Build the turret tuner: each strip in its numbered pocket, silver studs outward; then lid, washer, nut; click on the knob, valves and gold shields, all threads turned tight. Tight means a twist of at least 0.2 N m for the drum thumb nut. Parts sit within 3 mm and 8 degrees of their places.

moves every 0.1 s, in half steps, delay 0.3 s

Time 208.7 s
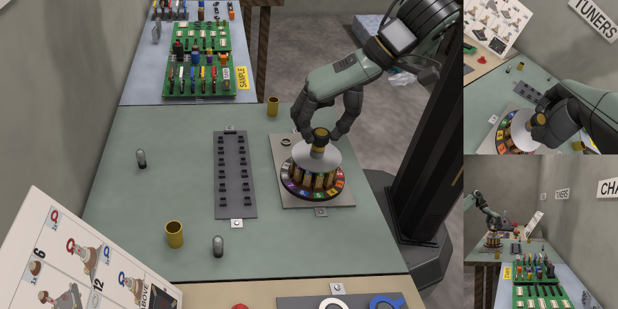C541 R546606388499600500400499503030t519533648i530582650m505581649r487552568e613589459

R500494500t501501501i500498500m502499501r500497511
R500474500i500491500m501492500
R495456496i500489500m501489500
R473460474t500505500i500496500m500495500
R447476450t500502500m501500500
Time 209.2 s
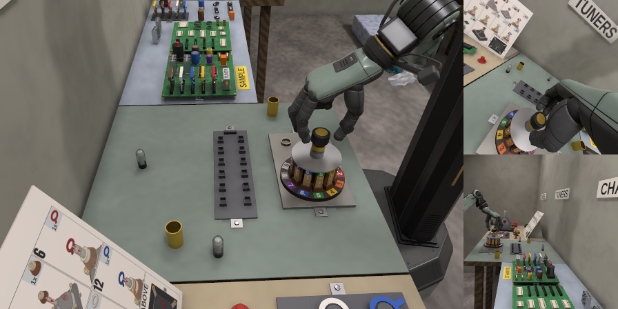C541 R546606389499600500400499503042t519527649i530587650m508588650r487548578e613589459

R428500431t501511497i500495499m500496498r500500498
R416518420t500501500i500499500m500498500r500500499
R414528419t500505499i500498500m500498500
R417530424498500501500t499496501i500501500m500501501r500500501
R425532431t500503500i500498500m500498500
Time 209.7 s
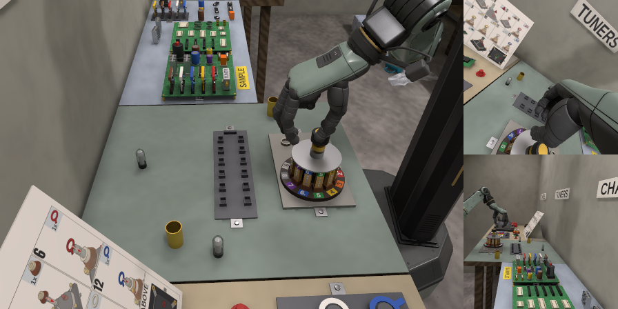C541 R531600374500600501400500503022t520537648i530577649m508578649r487548579e602582443

R432534434t500498500i501500500m500500501
R435534439t500499500
R442532446i500501500m500501500
R449530451
R453530453
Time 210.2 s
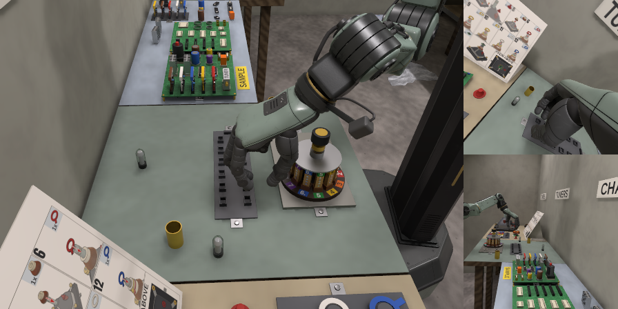C541 R512608357500600501400500503023t520536648i531578650m508578650r487548580e591573430

R456532459497500499500
R462534464
R478530478
R493522492
R500512500
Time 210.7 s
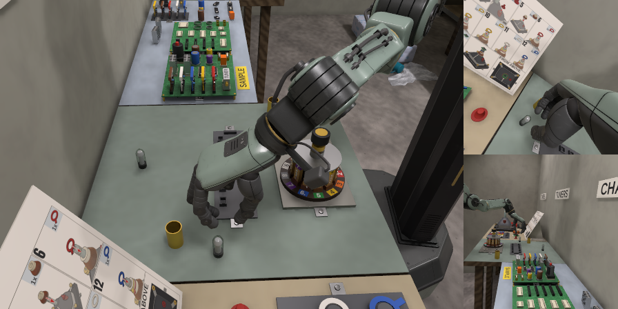C541 R498618343501600501400501504025t520534648i531578650m508578650r487548580e578556415

hold
R500502500
hold
hold
R502506499
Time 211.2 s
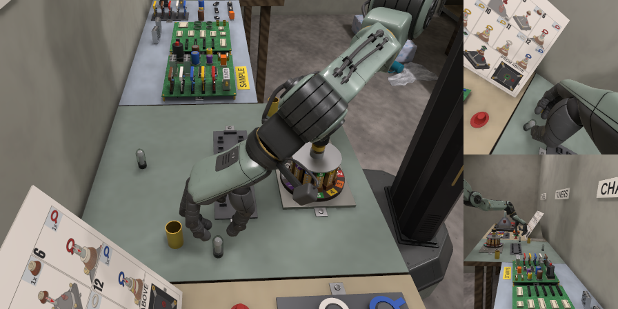C541 R496621342500600500400500503025t520534648i531578650m508578650r487548580e577555414

R503514501
R501522502
R500528500
R500526500
R500520500
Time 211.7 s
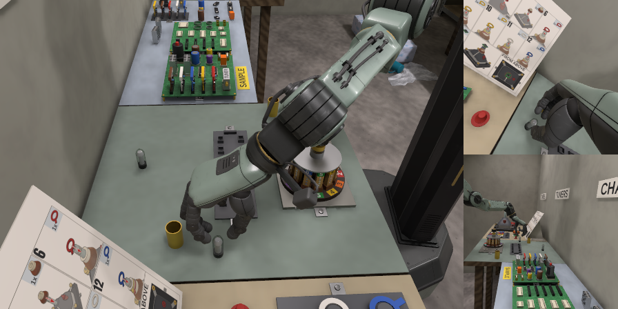C541 R497623342500600500400500503025t520534648i531578650m508578650r487548580e577554414

R500514500
R500510500
hold
hold
hold
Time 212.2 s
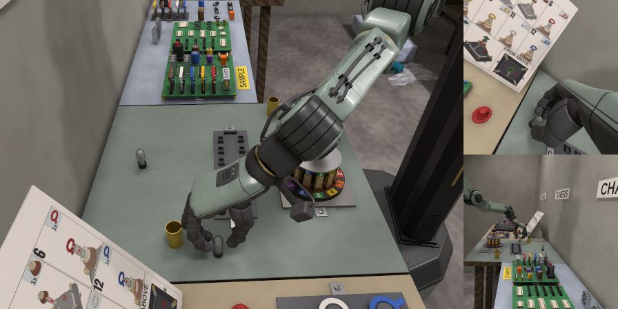C541 R497629342501600500400501504025t520534648i531578650m508578650r487548580e576553413

hold
Rt500502500i500498500m500497500
Rt500504500i500496500m500495500
Ri500496500m500495500
Rt500503500i500496500m500495500
Rt500503500i500496500m500495500
Ri500496500m500495500
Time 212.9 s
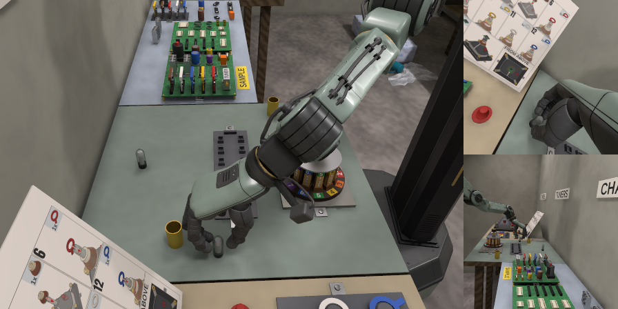C541 R497629342500600500400500503019t520537648i531576650m508575650r487548580e576553413

Rt499500500i500495500
Rt500501500i500499500m500498499
Rt500509498i499498499m500496498r500500498
Rt501516496i499496498m499494497r500500496
Rt502517495i499494498m499493497
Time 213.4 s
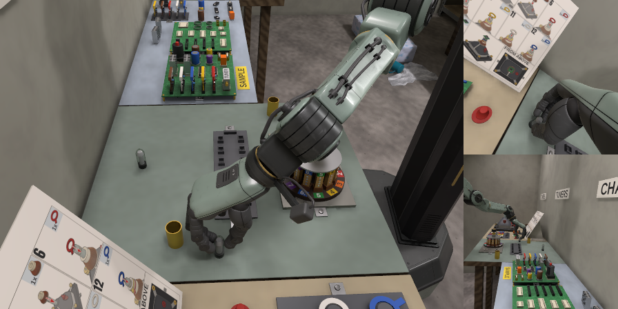C541 R497629342500600500400500503013t520538649i531570650m508569650r487548580e576553413

Rt501516495i499492497m499491496r500500496
Rt501512496i499492498m500492497r500500497
Rt500509497i499493498m500494498r500500497
Rr500501497
R501494506t501511497m500495498r500501497
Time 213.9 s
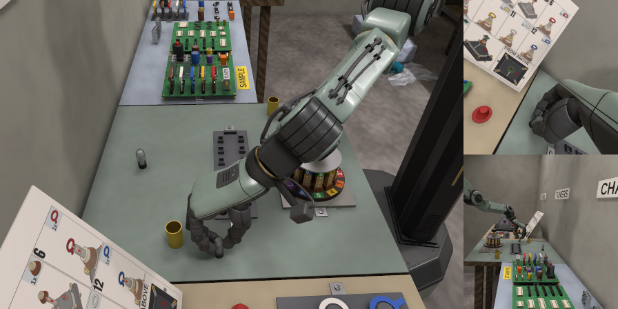C541 R497629342500600500400500503009t520542648i531571650m508568650r487548575e576553413

R505478516r500501497
R509472530
R515476545r500501497
R520482553t501513496i498493498m499494497
R522484557t501516495i498492497m499493496r500501498
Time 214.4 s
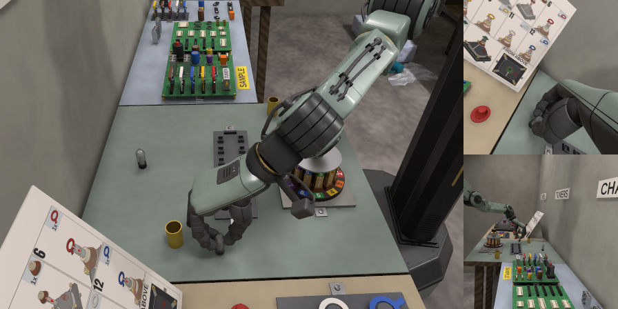C541 R497626344500600500400500503009t520541648i531570650m508568650r487550570e579558417

R527484563r500501499
R533484571m500493497
R539482577
R546482584
R552484590
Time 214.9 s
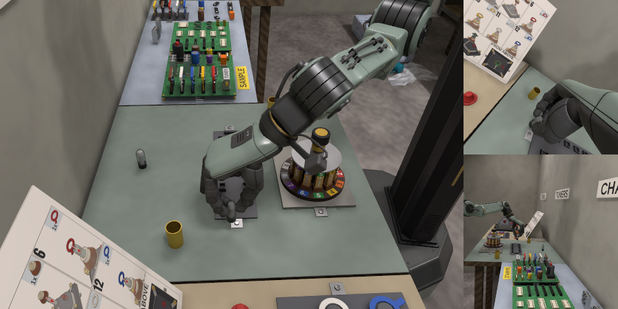C541 R503621357500600500400500503008t520541648i531570650m507567649r487551567e586571429

R560486595
R565486596502500499500
R571488595
R575490593
R580496590
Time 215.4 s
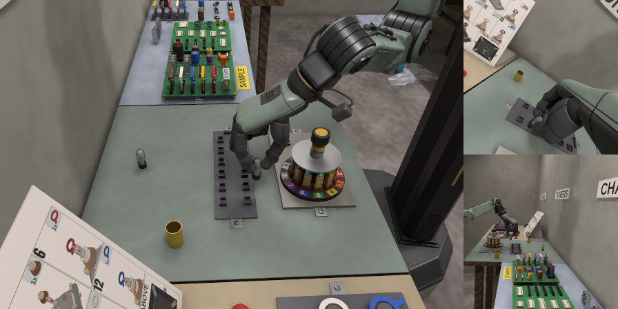C541 R516616381500600499400500503009t520541648i531570650m508568650r487551567e599584449

R582502586
R586510581
R588520576
R567532557
R544540534
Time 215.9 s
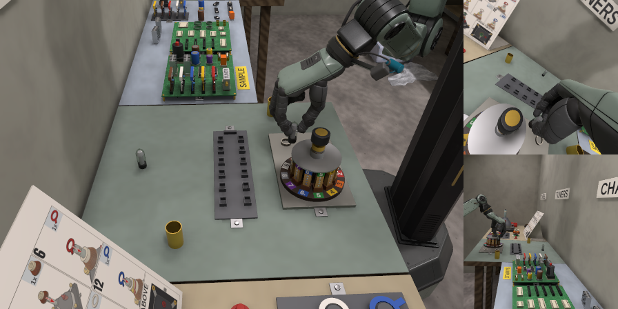C541 R537614406499600499400499503009t520541648i531570650m508568650r487551567e618590471

R521538515t501514496m500494498
R507528503t501510497i499494498m500496498
R500518500
R500510500
Ri498494498
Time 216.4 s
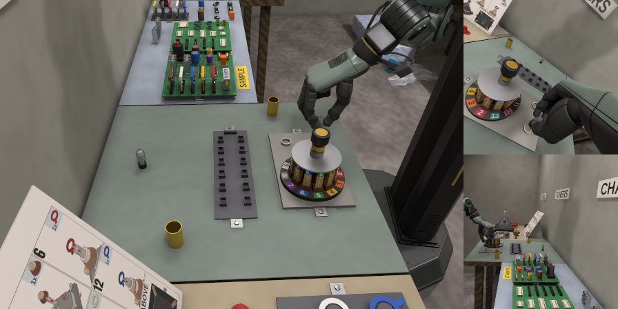C541 R553622419500600500400500503009t520541648i531570650m508568650r487551567e632589490

hold
R500500500
hold
hold
R501502502
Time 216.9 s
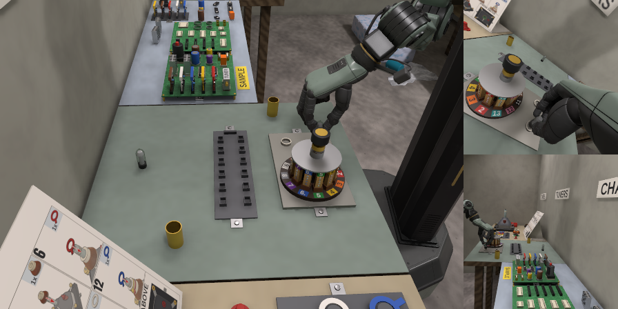C541 R553624419500600500400500503009t520541648i531570650m508568650r487551567e632589490

R501504502498500501500
R501506502
R498506501
R498508501
R500508500
R500508500
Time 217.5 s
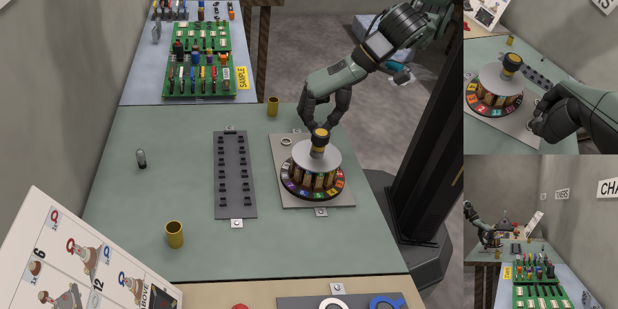C541 R553625420500600499400500503009t520541648i531570650m508568650r487551567e633589491

R500506500
hold
Rt500513496i499493497
Rt501514495i499492497m500494498
Rt501516495i498491497
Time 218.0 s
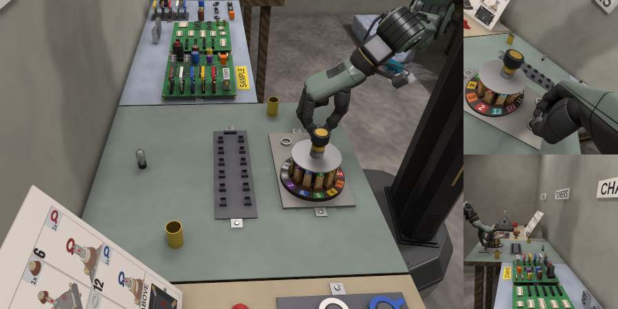C541 R553627420500600499400500503009t520541648i531570650m508568650r487551567e633589491

Rt501513496i498493498
Rt500505499i499497499m500498499
Rt500499500i501500500m500500499
Rm500501500
Rt500499500i500501500m500501500
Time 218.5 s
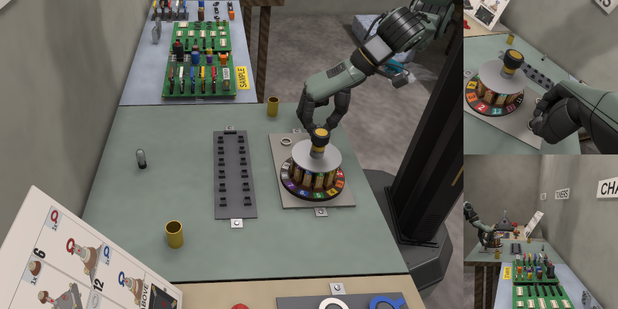C541 R553627420500600499400500503009t520541648i531571650m508568650r487551567e633589491

Ri499501500m500501500
Rt500498500i499503500m500503500
Rt500495500i500506500m500507500r500499502
Rt500495500i500506500m500509500r500499506
Rt500497500i500503500m500505500r500499508
Rt500500501r500499507
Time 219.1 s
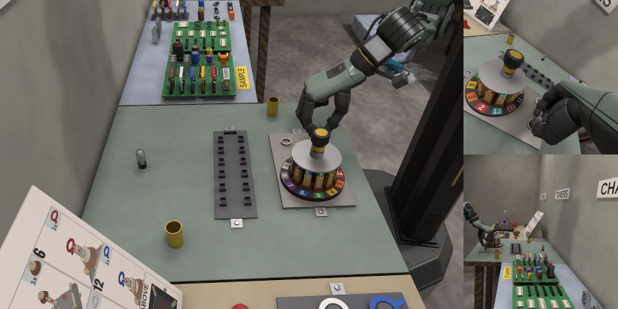C541 R553627420500600499400500503015t520538648i531573650m508571650r487551567e633589491

Rt500501500i500499500r500499506
Rr500499504
Rr500499503
hold
hold
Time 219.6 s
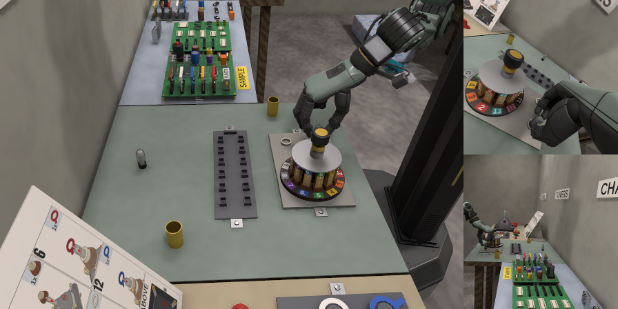C541 R553627420500600499400500503023t520535649i531577650m508577650r487549577e633589491

R500476500t500499500i500501500m500501500
R497452499
R481444495
R460448492
R425460484
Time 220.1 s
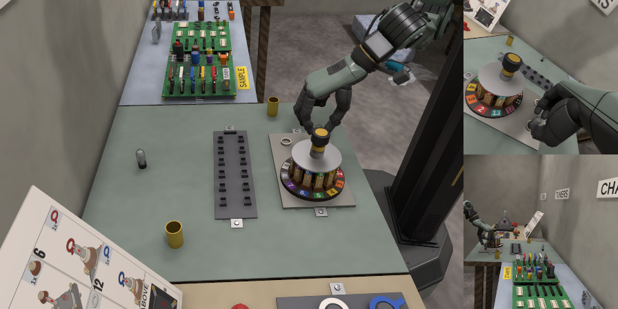C541 R553623420500600499400500503024t520535648i531577650m508578650r487548579e633589491

R395478477
R382488475
R382494475501500502500
R383498477
R383500477
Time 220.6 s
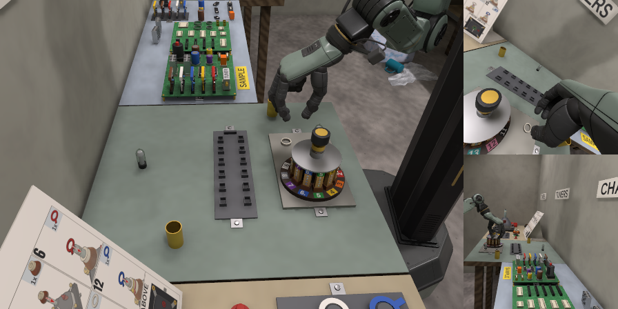C541 R534613415500600499400500503025t520534649i531578650m508578650r487548579e622591477

R382502475
R382506475
R382508475
R385508476
R388508477
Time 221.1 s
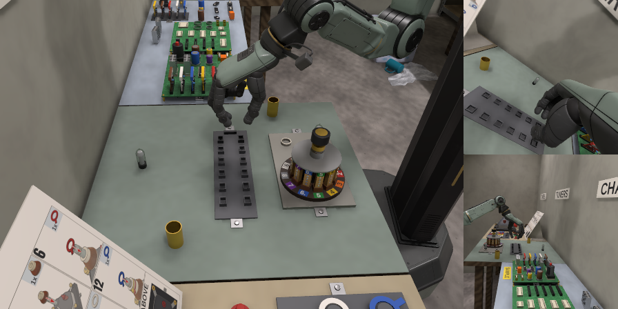C541 R498613408501600500400501503025t520534649i531578650m508578650r487548579e595585458

R392510476
R403512479
R413514480499500503500
R421514482
R435514485
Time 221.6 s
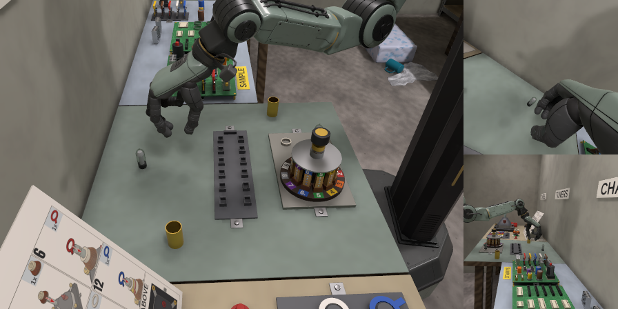C541 R468615402501600500400501503025t520534648i531578650m508578650r487548579e571572448

R452518489
R474520492
R492516495
R502510499
R502504499500500500500
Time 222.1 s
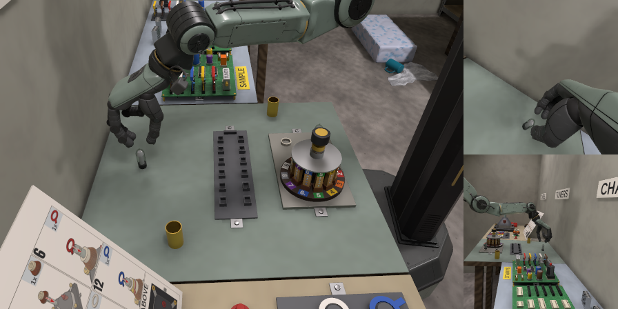C541 R452619399500600500400500503025t520534648i531578650m508578650r487548579e559561443

hold
hold
R503508501
R503516501
R501524502
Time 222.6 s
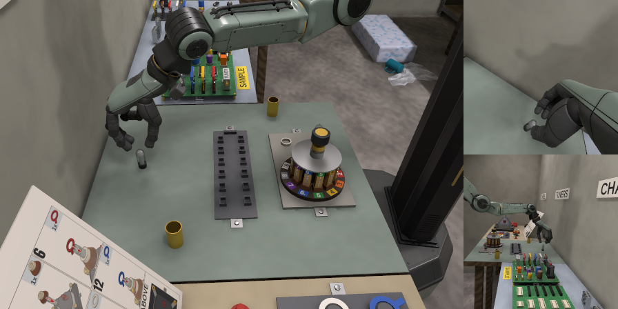C541 R452621399500600500400500503025t520534648i531578650m508578650r487548579e558559443

R500526500
R500526500
R500520500
R500514500
R500508500
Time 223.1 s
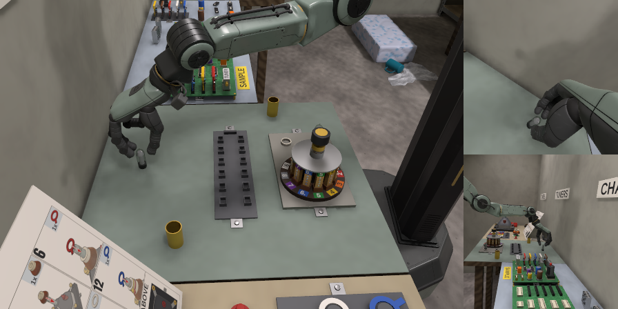C541 R452626399500600500400500503025t520534648i531578650m508578650r487548579e558559443

R500504500
hold
hold
hold
Rt500503500i500497500m500497500
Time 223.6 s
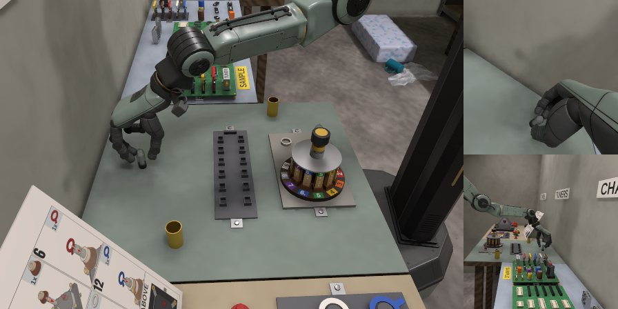C541 R452629399500600500400500503025t520534648i531578650m508578650r487548579e557559442

Rt500505500i500495500m500495500
Ri500495500
Rt500504500i500495500m500495500
Rt500504500i500495500m500495500
Ri500495500m500495500
Rt500502499i499499499m500499499
Rt501509497i499497498m500497498r500500498
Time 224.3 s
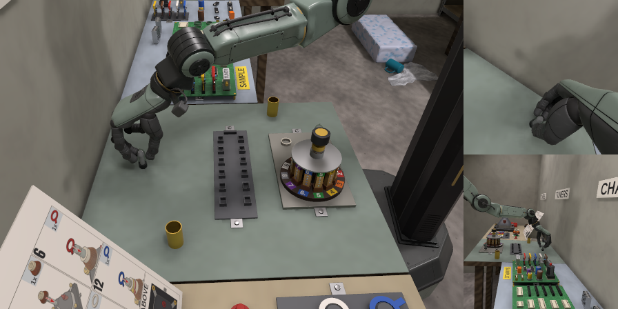C541 R452629399500600500400500503014t520539649i531573650m508573650r487548579e557559442

Rt501515495i499494498m499495497r500500496
Rt501516495i499493498m499494497
Ri498492498m499493497r500500496
Ri498492497m500492497r500500497
Rr500500497
